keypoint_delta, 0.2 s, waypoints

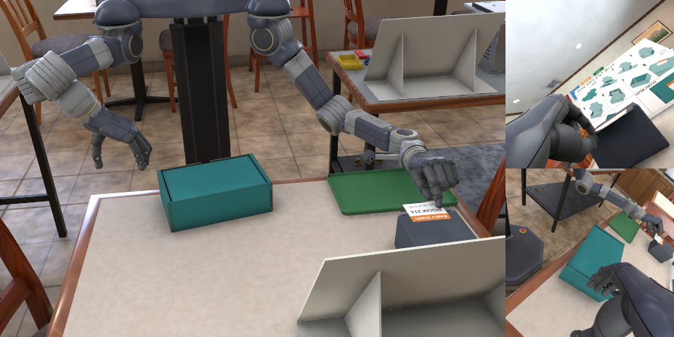R -303 521 957, -13 99 6, 94 11 31, 68, tips 15 5 125, 21 88 125, 4 89 125, -12 89 122, -28 91 109. L 351 600 872, 9 53 -84, -5 85 53, 0, tips 16 -45 123, 16 -61 126, 6 -43 73, -10 -41 66, -21 -39 59. Base. Camera 1428, -2 50 87, 100 4 0

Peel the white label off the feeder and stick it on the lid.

R500500500505501501496500498t500500500r500500500l500499500 L500501500500503503500496498t500496499i501509497m500500497r499500497l500499498 B500500500
